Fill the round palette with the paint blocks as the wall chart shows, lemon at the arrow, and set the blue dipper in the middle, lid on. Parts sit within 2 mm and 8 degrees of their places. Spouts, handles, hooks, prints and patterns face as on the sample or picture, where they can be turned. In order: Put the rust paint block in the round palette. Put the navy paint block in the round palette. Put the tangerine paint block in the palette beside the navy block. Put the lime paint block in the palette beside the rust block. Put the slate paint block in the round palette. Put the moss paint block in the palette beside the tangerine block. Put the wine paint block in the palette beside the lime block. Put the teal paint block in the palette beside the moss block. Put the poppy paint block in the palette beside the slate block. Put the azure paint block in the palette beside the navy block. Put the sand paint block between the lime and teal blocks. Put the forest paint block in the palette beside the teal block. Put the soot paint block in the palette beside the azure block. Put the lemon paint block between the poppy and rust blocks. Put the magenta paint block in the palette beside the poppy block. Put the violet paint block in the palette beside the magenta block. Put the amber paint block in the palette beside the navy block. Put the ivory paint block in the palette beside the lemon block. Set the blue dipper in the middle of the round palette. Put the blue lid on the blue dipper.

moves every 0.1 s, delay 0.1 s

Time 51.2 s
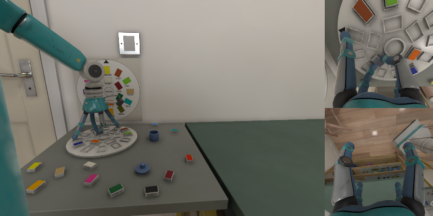C514 R628497188500600500434500575126t500427623i572500623m500572623r428500623e602462123 L440555379500600500575500433012t500512623i580500621m500487622r419500620e401460334 E549515

L500500499t500495498i503500499m500506498r498500499
L500499499t500499500i501500500m500500501r499500500
Lt500501500m500498500
L500501500t500501500
Lt500501499
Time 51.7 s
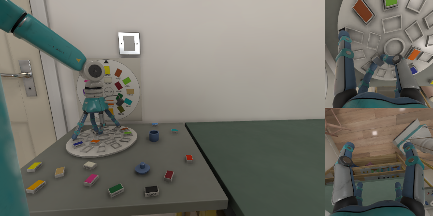C514 R628497188500600500434500575126t500427623i572500623m500572623r428500623e602462123 L440555378500600500575500433015t500515623i580500621m500486622r419500620e401460334 E549515

Lt500501499
L500497500i505500497m500498501r497500498
L499493499
L499486500
L498482501500502499500i506500496r493500496
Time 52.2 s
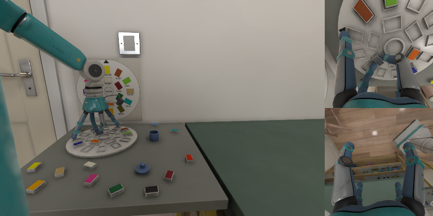C514 R628497188500600500434500575126t500427623i572500623m500572623r428500623e602462123 L440554378500600500575500433018t500516622i582500619m500485622r417500619e401458333 E549515

L491485504500506499500t500501501i505500496m500499501r491500493
L481491508500512500500i509500493
L468497513500521500500i507500495r496500497
L459499518500527500500i507500495r496500497
L458502518501527500500
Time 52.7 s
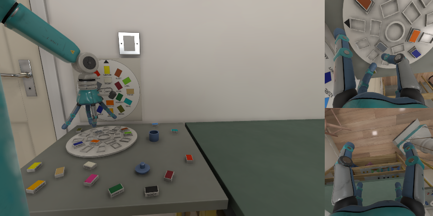C514 R628497188500600500434500575126t500427623i572500623m500572623r428500623e602462123 L430549383501600500556499417020t500517623i589500615m500483623r410500614e399455330 E549515

L463506516501525500500i503500497r497500497
L475509510500517501500i503500497r497500497
L488510505500509501500i503500497r497500497
L495508501i506500494r498500498
L498503500500501500500i507500494
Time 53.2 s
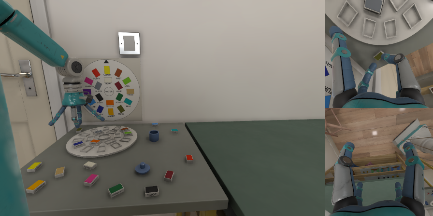C514 R628497188500600500434500575126t500427623i572500623m500572623r428500623e602462123 L416553389500600500528500404020t500517623i591500613m500483623r409500613e399458332 E549515

hold
Li503500497
L501499500i501500499r496500497
hold
hold
